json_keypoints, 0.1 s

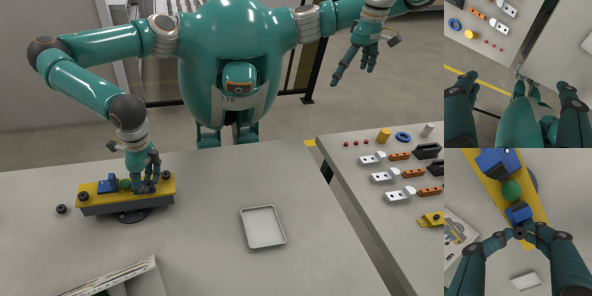R 439 -320 965, -1 0 -100, -90 44 1, 16, tips 0 -16 144, 12 16 146, -12 18 146. L 300 270 1152, 1 0 -100, 42 -91 1, 126, tips 0 75 145, 12 -74 147, -12 -74 147. Base. Camera 918 -227 1548, -70 15 -70, 19 98 2
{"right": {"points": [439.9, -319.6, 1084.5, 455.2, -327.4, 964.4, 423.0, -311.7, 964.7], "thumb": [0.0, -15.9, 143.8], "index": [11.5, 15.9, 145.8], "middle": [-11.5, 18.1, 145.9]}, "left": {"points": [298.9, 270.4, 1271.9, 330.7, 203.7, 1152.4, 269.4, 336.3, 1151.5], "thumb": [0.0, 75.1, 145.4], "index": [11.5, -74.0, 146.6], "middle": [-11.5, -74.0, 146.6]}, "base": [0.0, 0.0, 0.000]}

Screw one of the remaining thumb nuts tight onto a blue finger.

{"right": {"points": [439.9, -320.5, 1085.6, 445.4, -328.4, 965.5, 433.1, -311.8, 965.7], "thumb": [0.0, -1.8, 138.8], "index": [11.5, 4.7, 141.0], "middle": [-11.5, 4.7, 141.0]}, "left": {"points": [298.7, 270.6, 1271.9, 330.6, 204.0, 1152.4, 269.2, 336.6, 1151.4]}, "base": [0.0, -0.1, 0.000]}
